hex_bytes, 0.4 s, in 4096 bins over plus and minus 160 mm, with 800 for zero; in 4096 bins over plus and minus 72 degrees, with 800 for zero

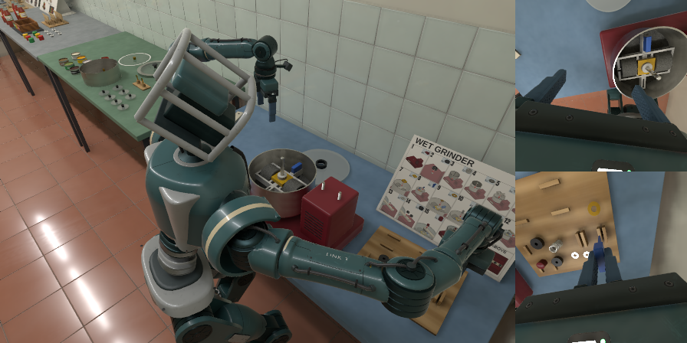R 483 817 521, 0 100 1, 74 1 -67, 13. L 7 598 1028, -1 100 0, 31 0 -95, 110. Base. Camera 952, -2 65 76, 100 4 0

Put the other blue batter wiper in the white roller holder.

78F4F64EF801802813FFF800800800800800800000800800800
